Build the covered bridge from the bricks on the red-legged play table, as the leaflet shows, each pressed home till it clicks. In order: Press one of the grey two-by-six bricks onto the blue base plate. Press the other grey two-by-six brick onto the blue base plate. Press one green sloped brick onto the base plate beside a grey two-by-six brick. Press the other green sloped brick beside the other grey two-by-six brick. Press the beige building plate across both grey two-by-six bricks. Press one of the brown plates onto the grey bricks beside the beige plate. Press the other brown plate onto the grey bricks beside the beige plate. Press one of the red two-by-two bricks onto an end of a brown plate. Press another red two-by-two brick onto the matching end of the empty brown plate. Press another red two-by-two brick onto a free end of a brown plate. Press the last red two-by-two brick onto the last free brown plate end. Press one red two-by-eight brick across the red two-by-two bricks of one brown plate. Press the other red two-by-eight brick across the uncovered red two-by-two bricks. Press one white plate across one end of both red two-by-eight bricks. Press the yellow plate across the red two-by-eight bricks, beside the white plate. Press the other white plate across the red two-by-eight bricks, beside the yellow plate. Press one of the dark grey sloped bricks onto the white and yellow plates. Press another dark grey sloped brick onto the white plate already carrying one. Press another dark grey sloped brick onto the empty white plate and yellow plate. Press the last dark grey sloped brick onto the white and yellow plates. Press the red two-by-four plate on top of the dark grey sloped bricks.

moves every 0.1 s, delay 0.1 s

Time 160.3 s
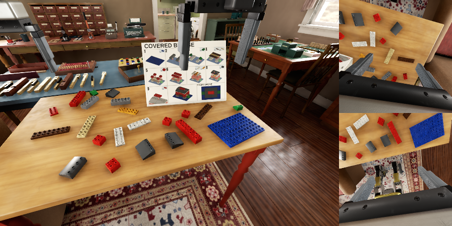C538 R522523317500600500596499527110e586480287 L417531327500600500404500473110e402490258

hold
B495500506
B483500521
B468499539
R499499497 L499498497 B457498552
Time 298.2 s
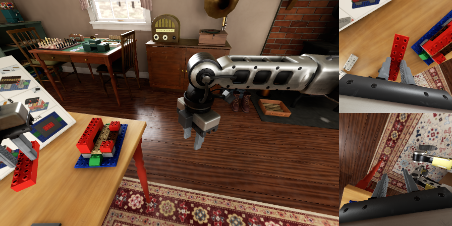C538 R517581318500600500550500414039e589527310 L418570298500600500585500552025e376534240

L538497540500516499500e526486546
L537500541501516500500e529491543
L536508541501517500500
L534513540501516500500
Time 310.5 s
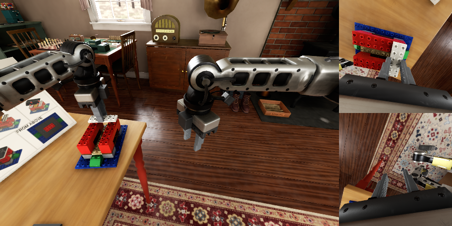C538 R517582318500600500550500414039e589527310 L440580346500600500495500600025e411535281

L499504499
L499504500
hold
hold
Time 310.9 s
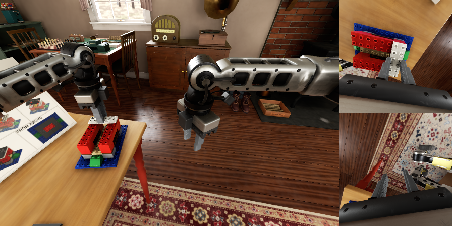C538 R517582318500600500550500414039e589528310 L440581345500600500496500600025e410536281

L500502499
L501502498
L502502499
L502502501
L501502503
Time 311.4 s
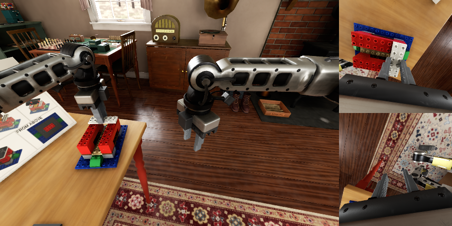C538 R517582318500600500550500414039e589528310 L441581345500600500496500600025e411536281

L499501503
L498501501
L497501499
L498501498
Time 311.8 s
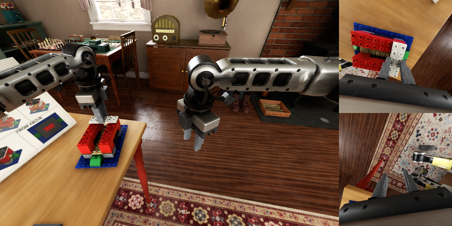C538 R517582318500600500550500414039e589527310 L441581346500600500496500600025e411536281

L501502498
L502507499
L501512500
L501516501
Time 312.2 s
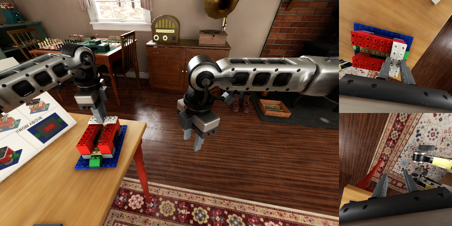C538 R517582318500600500550500414039e589527310 L440582345500600501496499600025e410536280

L501519501
hold
L501516500
L501509500
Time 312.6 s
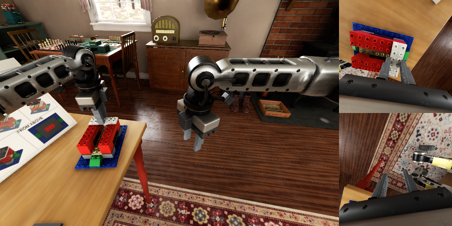C538 R517582318500600501550501414039e589528310 L440582346500600501496499600025e410537281

L501503500
L501502500
hold
hold
hold
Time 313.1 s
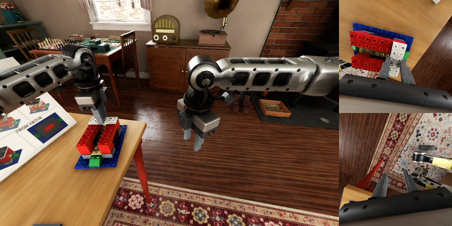C538 R517582318500600500550500414039e589527310 L440582345500600501496499600025e410537280

L501500501499500500513
L501499501
L501496500
L499492497500499500500
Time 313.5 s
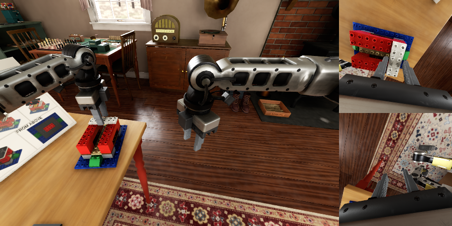C538 R517582318500600500550500414039e589527310 L440582345500600500496500600038e411536281

L490489486500496500500
L480489473500494500500
L472494462500492499500
L468500456500491499500
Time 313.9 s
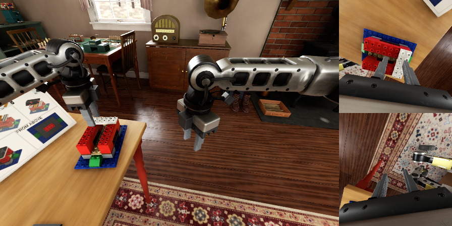C538 R517582318500600500550500414039e589527310 L435578338500600500490500599038e404535277

L467504453499490500500
L467506453499490500500
L467507454500491500500
L467507454500491500500
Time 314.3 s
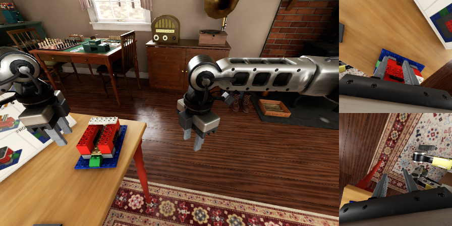C538 R517582318500600500550500414039e589527310 L421579318500600500476500597038e386538260

L467506454499490500500
L467507454499490500500
L467507454499491500500
L467506454499491500500
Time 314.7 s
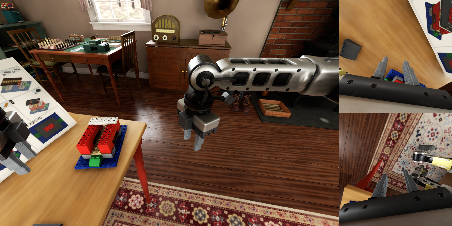C538 R517582318500600500550500414039e589527310 L405582296500600500461500592038e373539232

L467506454499491500500
L467506454500490500500
L467506454500490500500
L467506454500491500500
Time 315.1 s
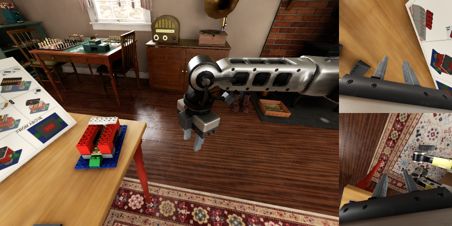C538 R517582318500600500550500414039e589527310 L390585277500600500448500585038e371534207

L467506454499491500500
L467506454499491500500
L467507454500491500500e518486454
L468508455500490500500e520488458
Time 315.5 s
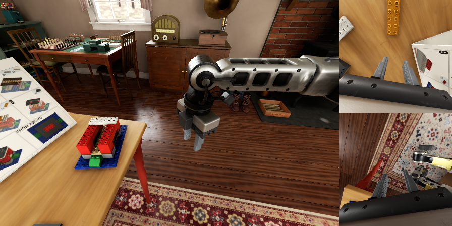C538 R517582318500600500550500414039e589527310 L376588257500600500437500578038e377527185

L469510458500491500500e519489466
L472512462499492500500e516492474
L481514474500494500500e510494486
L490514486500496500500e505497493
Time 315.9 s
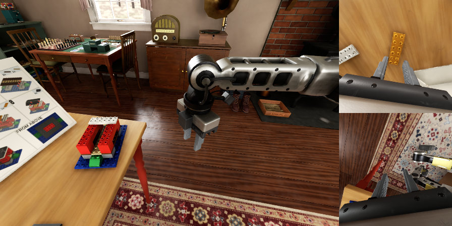C538 R517582318500600500550500414039e589528310 L366592242500600500429500570038e383524175

L496509494
hold
hold
hold
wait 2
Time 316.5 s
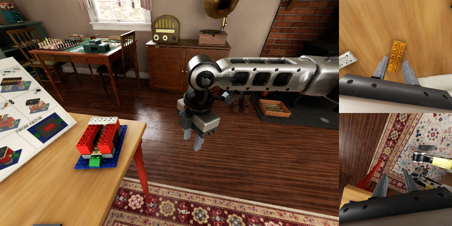C538 R517582318500600500550500414039e589527310 L364595240500600500427500569038e385523173

hold
L500500501
L500500501500499500500
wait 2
L500505500
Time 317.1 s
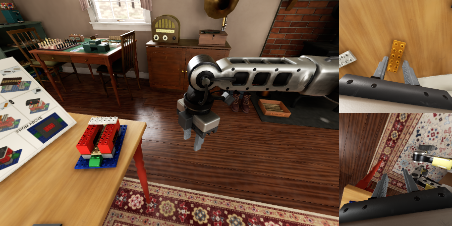C538 R517582318500600500550500414039e589527310 L364595240500600500427500568038e384523173

L500511500
L500511500
L500507500
L500504500
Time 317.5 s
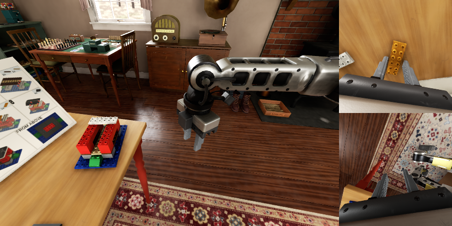C538 R517582318500600500550500414039e589527310 L364598240500600500427500568038e384523174

hold
hold
hold
L500499500500500500486
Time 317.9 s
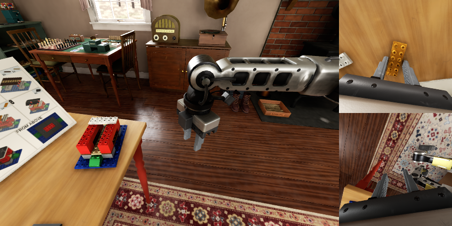C538 R517582318500600500550500414039e589527310 L364599240500600500427500568038e384523174

hold
L500500500
hold
L500502500
L500504500
L500504500
hold
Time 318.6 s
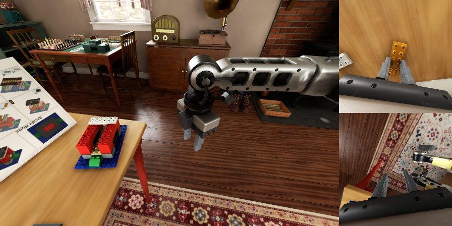C538 R517582318500600500550500414039e589527310 L364599240500600500427500568025e383523174

L500504500
hold
hold
L503494503500502500490
L508486509500504500490
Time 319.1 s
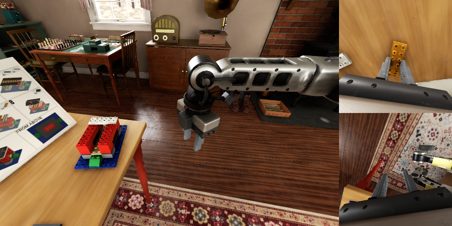C538 R517582318500600500550500414039e589527310 L364600240500600500427500568025e383523174

L518481523500506500490
L528481535500508500500
L534485541500510500500
L535489542500510500500
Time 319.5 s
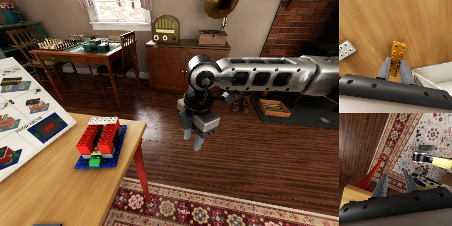C538 R517582318500600500550500414039e589527310 L373592251500600500434500575025e379526182

L535491543500510500500
L535491543500510500500
L535491543500510500500
L535491543500510500500
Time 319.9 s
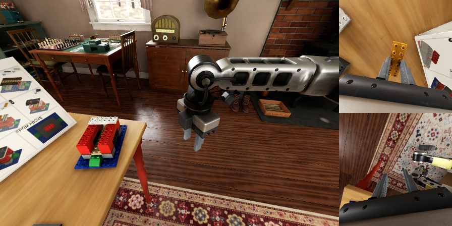C538 R517582318500600500550500414039e589527310 L386588267500600500445500583025e373531196

L535491543500510500500e495511556
L535491543500510500500
L535491543500510500500
L535491543501510499500
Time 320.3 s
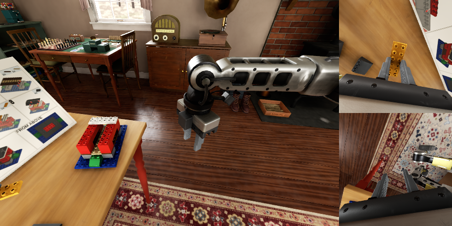C538 R517582318500600500550500414039e589527310 L401584285499600499458500591025e371537221

L535491543501510499500
L535491543500510500500
L535491543500510500500
L535491543501510500500
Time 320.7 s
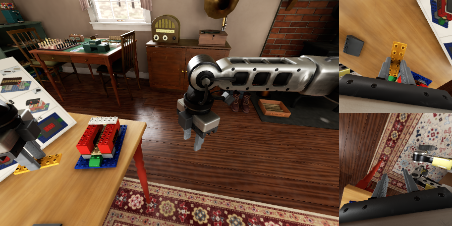C538 R517582318500600500550500414039e589527310 L419580306500600499473501596025e381539251

L535492543501510500500
L535493542501510500500
L533496540501509500500
L530501536501508500500
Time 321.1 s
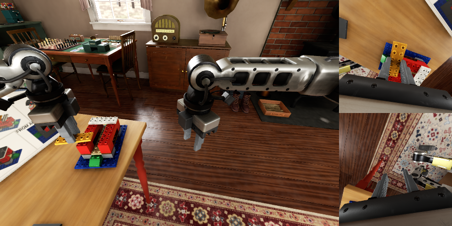C538 R517582318500600500550500414039e589527310 L432577322500600499486501599025e391537265

L520508525500506500500
L510512513500504500500
L502509505
hold
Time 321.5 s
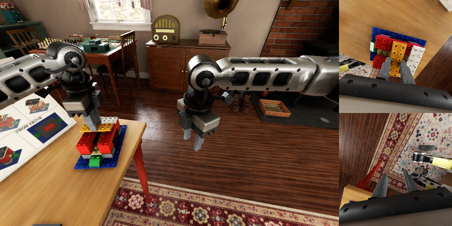C538 R517582318500600500550500414039e589527310 L441579333499600499495501600025e401537275

hold
L500500499
hold
L500501500
L500503500
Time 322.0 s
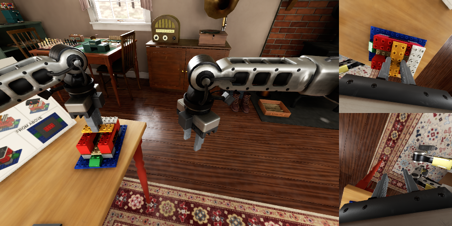C538 R517582318500600500550500414039e589527310 L441580333500600500496500600025e401538275

L500504500
L500504500
hold
hold
L500507500500500500500
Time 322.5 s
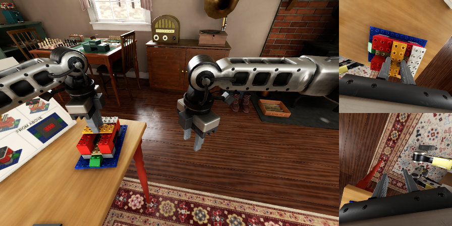C538 R517582318500600500550500414039e589527310 L441581333500600500496500600025e401538275

L500512500
L500516500
L500519500
L500517500
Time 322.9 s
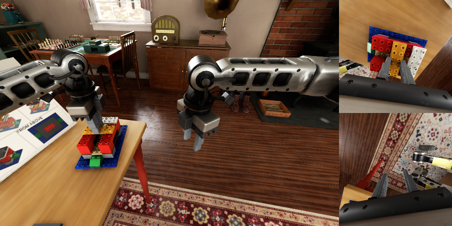C538 R517582318500600500550500414039e589528310 L441582334500600501496499600025e401539275

L500515500
L500509500
L500503500
L500502500
hold
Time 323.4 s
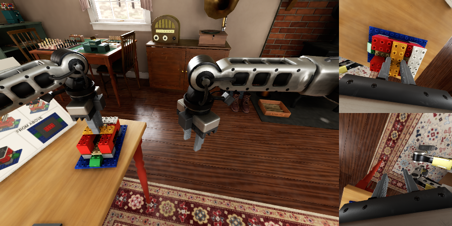C538 R517582318500600500550500414039e589527310 L441582333500600500496500600025e401539274

hold
hold
R500498500 L500500500500500500510
R500495500 L500499500500500500508
R500490500 L500499500
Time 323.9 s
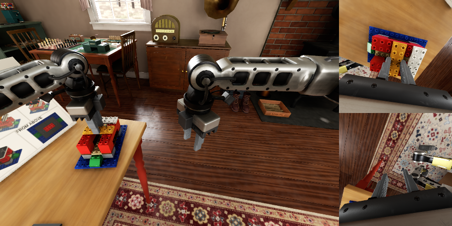C538 R517582318500600500550500414039e589527310 L441582333500600500496500600034e401539274

R500486500 L500497500
R500485500 L500491500
R500487500 L500486500
R500491500 L500486500
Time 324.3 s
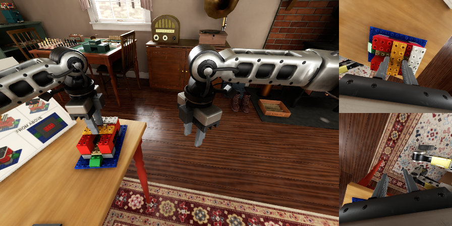C538 R517576318500600500550500414039e589525309 L441580333500600500496500600033e401538274

R500495500 L500490500
R500498500 L500495500
R500499500 L500498500
hold
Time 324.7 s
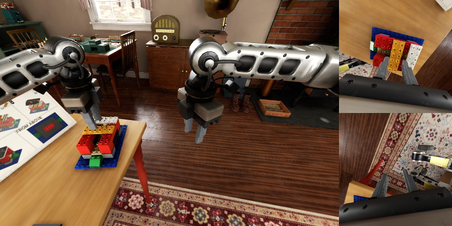C538 R517574318500600500550500414039e589524309 L441576333500600500496500600033e401536275

L500500500
hold
B500500504
B500500512
B500500522
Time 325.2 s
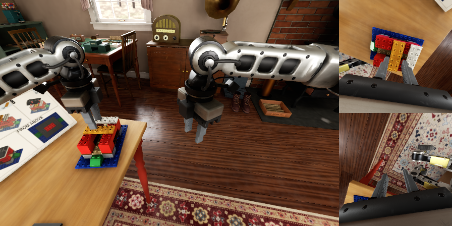C538 R517574318500600500550500414039e589524309 L441576333500600500496500600033e402535275

R499500500 B500500532
L499500500 B500500541
R499500500 B500500548
L499500499 B500500555
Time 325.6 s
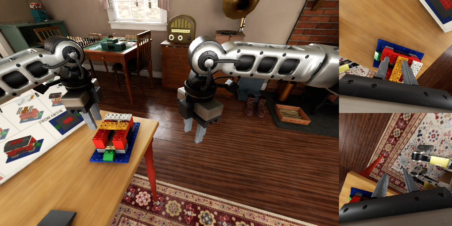C538 R517574318500600500550500414039e590524308 L441576333500600500496500600033e402535277

B500500562
B500500568
B500500573
R499500500 B500500577
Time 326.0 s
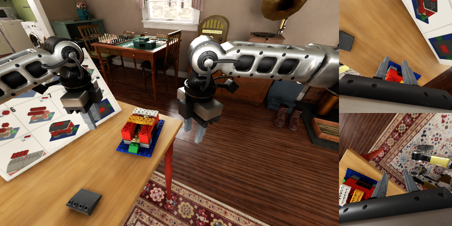C538 R517574318500600500550500414039e589524310 L441576333500600500496500600033e401536274

L499500500 B500500580
B500500582
B500500583
B500500583
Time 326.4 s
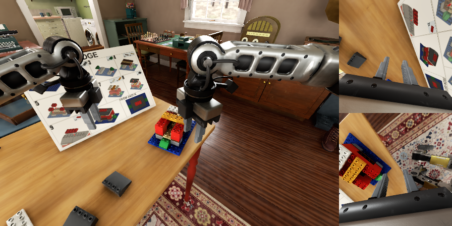C538 R517574318500600500550500414039e588524310 L441576333500600500496500600033e401536274

B500500582
B500500580
B500500576
B500500572
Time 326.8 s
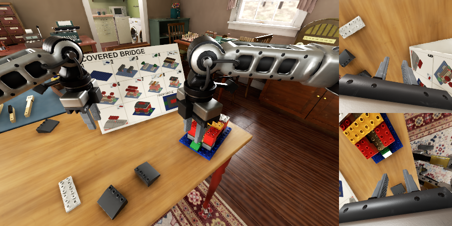C538 R517574318500600500550500414039e591524307 L441576333500600500496500600033e403536277

B500500566
L501500500 B500500560
R501500500 B500500553
B500500546
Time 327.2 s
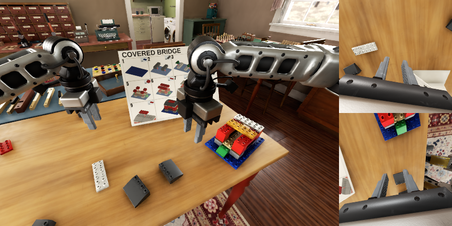C538 R517574318500600500550500414039e590524308 L441576333500600500496500600033e402536277

B500500538
B500500529
B500500520
R501500500 L501500501 B500500511
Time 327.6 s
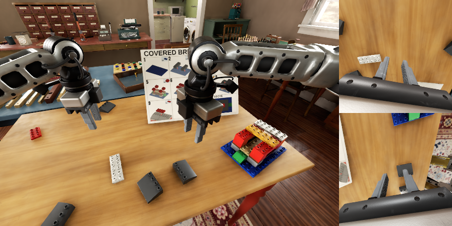C538 R517574318500600500550500414039e589524310 L441576333500600500496500600033e401536275

hold
hold
hold
hold
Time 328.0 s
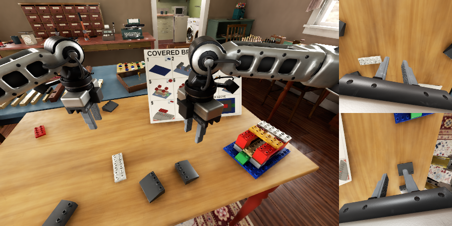C538 R517574318500600500550500414039e589524310 L441576333500600500496500600033e401536275

R493502499500506500500 L497500498500502500500
R485504498500512500500 L494500496500504500500
R480506497500516500500 L488500494500507500500
R478506497500518500500 L485499493500509500500
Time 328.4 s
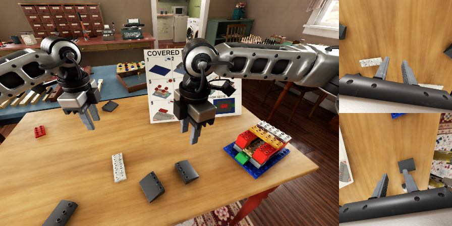C538 R513575317500600500540500408039e586524311 L439576332500600500500500600033e400536274

R478506497500518500500 L484499491500510500500
R477507497500518500500 L484499491500511500500
R478507497500519500500 L483499491500511500500
R478506497500519500500 L483499491500511500500
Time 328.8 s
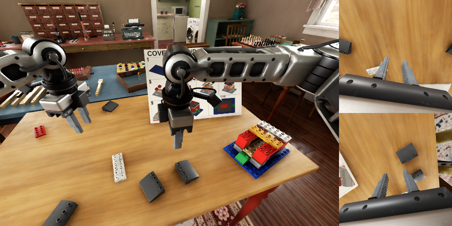C538 R504578316500600500514500401039e577524315 L432575329500600501515499599033e395536270

R478506497500518500500 L483499491499511500500
R477507496500518500500 L483499491499511500500
R477507497500519500500 L483499491500511500500
R478506497500519500500 L483500491500510500500
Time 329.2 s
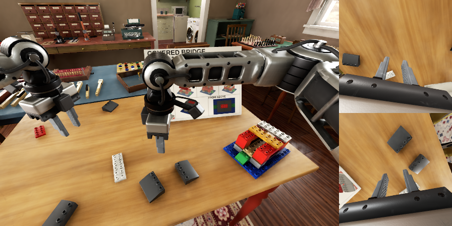C538 R494580315500600500486500401039e567525318 L425575325500600500531500595033e390536265

R478506497500518500500 L483500491500510500500
R478506497500518501500 L483499491500511500500
R477506497500518501500 L483499491500511500500
R478506497500518500500e476498500 L483499491500511500500
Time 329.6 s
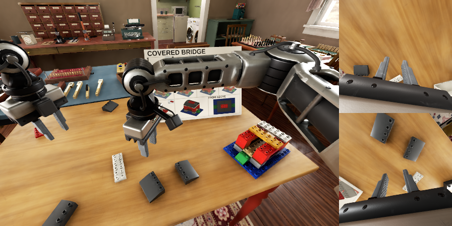C538 R483583314500600500457500410039e555526319 L417574321500600500548500588033e385536258

R478507497500519500500 L483500491500510500500
R477506497500519500500 L483499491500510500500
R478507496500518500500 L483499492500511500500
R478508496500518500500 L483499491500511500500
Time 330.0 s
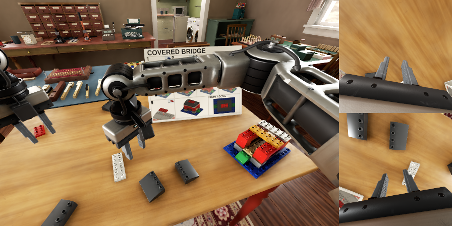C538 R474586312500600500434500425039e545526319 L409574317500600501561500579033e381535252

R478509497500518500500 L483499491500511500500
R479509497500518500500 L483499491500510500500
R480510497501519500500 L484500492499509500500
R481512498501518500500 L487500493499509500500
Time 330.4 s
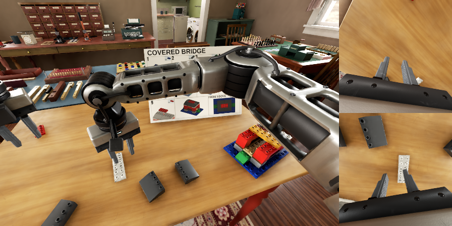C538 R465590311500600500416500446039e536528317 L402573313500600500572500569033e378535247

R485513499500516500500 L490500495500507501500
R491512499500513501500 L493499497500504501500
R496508499500507501500 L497499498500502500500
hold
